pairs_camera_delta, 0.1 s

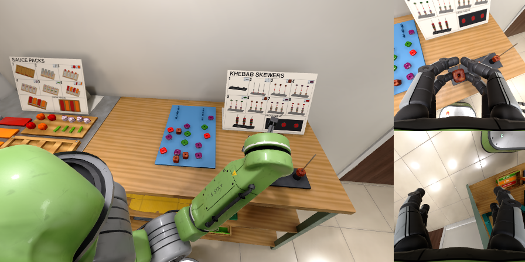R 546 515 541, 0 70 72, -88 -34 33, 126, tips 18 -74 147, 18 74 147, -18 74 147, -18 -74 147. L 211 57 549, 32 4 95, 89 32 -32, 1, tips 18 9 144, 18 -8 143, -18 -19 147, -18 18 147. Base. Head 29 46. Camera 1507, 0 -70 -72

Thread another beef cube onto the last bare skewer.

R: position x=+0 y=+0 z=+0 rotation rx=+0.0 ry=+0.0 rz=+0.0 index index_x=+0 index_y=+0 index_z=+0 middle middle_x=+0 middle_y=+0 middle_z=+0 | L: position x=+6 y=-9 z=+8 rotation rx=+0.0 ry=-0.9 rz=-0.9 grip=-1 thumb thumb_x=+0 thumb_y=+1 thumb_z=+0 index index_x=+0 index_y=+0 index_z=+0 middle middle_x=+0 middle_y=+9 middle_z=-3 ring ring_x=+0 ring_y=-10 ring_z=-3 | base forward=+0 left=+0 turn_left=+0.0 | head pan=-0.1 tilt=+0.0
